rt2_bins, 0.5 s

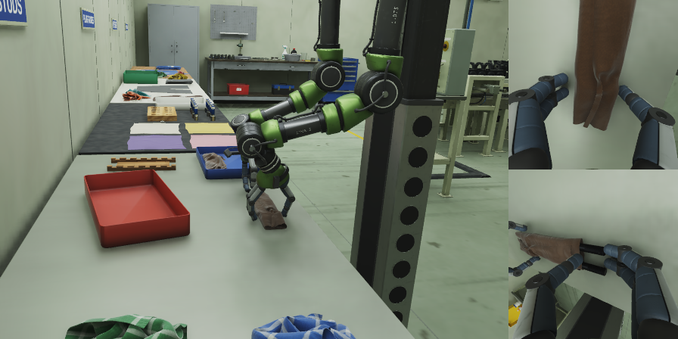R 331 -91 849, 0 50 -87, -1 -87 -50, 30, tips 0 -24 145, 12 23 146, -12 23 147. L 327 123 841, 0 -18 -98, -100 0 0, 72, tips 0 45 145, 12 -44 146, -12 -44 147. Base. Camera 637 1257 1316, -22 -93 -29, -98 21 4

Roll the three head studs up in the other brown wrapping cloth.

0 128 140 128 128 128 128 193 128 128 128 128 127 128 128 128 128 128 128 128 128 128 128 110 128 128 128 128 128 128 128 128 128 128 128 128
